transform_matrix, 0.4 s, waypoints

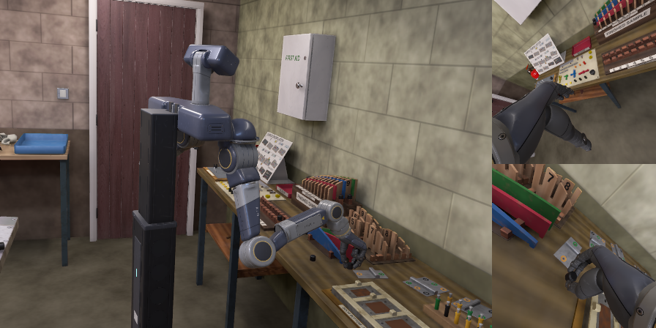R 491 -334 52, 0 0 -100, 98 -17 0, 14, tips 15 32 124, 24 61 125, 6 61 125, -10 42 56, -22 41 51. L 221 607 290, -1 0 -100, -97 -26 1, 96, tips 15 12 123, 21 -106 124, 4 -106 125, -13 -107 122, -28 -104 102. Base. Camera -556 -1438 710, 47 86 -22, 88 -46 7
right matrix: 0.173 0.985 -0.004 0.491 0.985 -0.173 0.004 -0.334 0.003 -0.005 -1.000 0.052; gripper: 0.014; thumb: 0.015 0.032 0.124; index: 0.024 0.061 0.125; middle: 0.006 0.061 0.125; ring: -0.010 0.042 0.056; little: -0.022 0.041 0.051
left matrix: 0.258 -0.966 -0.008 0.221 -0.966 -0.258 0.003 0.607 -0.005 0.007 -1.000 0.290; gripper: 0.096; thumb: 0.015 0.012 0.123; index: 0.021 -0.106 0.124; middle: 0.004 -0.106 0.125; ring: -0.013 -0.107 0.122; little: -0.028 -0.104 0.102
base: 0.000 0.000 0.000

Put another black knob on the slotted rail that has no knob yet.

right matrix: 0.174 0.985 -0.004 0.491 0.985 -0.174 0.001 -0.333 0.000 -0.004 -1.000 0.053; gripper: 0.000; thumb: 0.016 0.048 0.119; index: 0.023 0.053 0.123; middle: 0.005 0.053 0.122; ring: -0.010 0.043 0.056; little: -0.022 0.042 0.050
left matrix: 0.258 -0.966 -0.008 0.221 -0.966 -0.258 0.000 0.609 -0.002 0.007 -1.000 0.289
base: 0.001 0.093 -0.038
